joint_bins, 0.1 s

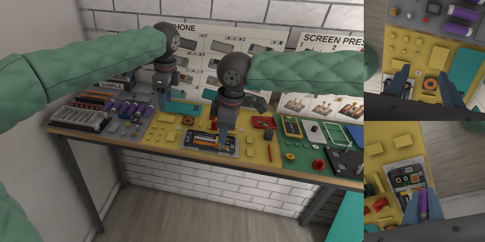R joints 114 -6 -102 80 116 -80 171, 674 348 69, 0 0 -100, -100 -2 0, 13. L joints -46 116 50 95 108 -89 -64, 757 549 97, 0 0 -100, 100 3 0, 51. Torso joints 442. Camera 190 362 488, 77 17 -62, 24 -97 3

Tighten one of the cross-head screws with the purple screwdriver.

125 129 132 128 124 125 94 0 128 128 128 128 128 128 128 119 129
